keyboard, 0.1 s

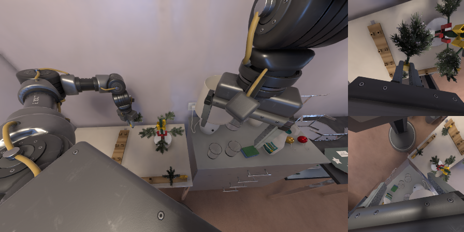R 129 220 155, 0 100 0, -88 0 48, 110. L -271 583 458, -2 100 -3, 91 0 -41, 15. Base. Camera 869, 0 74 67, 100 0 0

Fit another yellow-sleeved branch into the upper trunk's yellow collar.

L> d17 r6 w8 q7 x7
